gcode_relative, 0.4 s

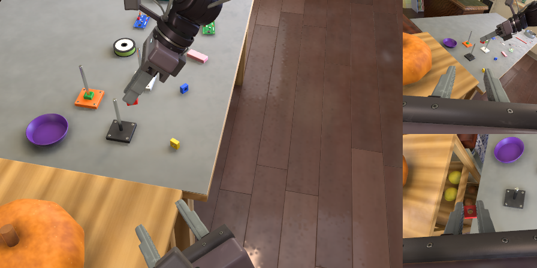R 603 -370 1053, 59 28 -75, 9 -95 -29, 20. L 513 -49 1156, 42 -84 -35, -84 -50 21, 45. Camera 465 203 1626, 1 -64 -77, -100 -1 0

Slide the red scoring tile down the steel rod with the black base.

T1 G91 G1 X10.2 Y-56.8 Z-32.4 A-12.3 B-6.5 C-3.9 S9.7
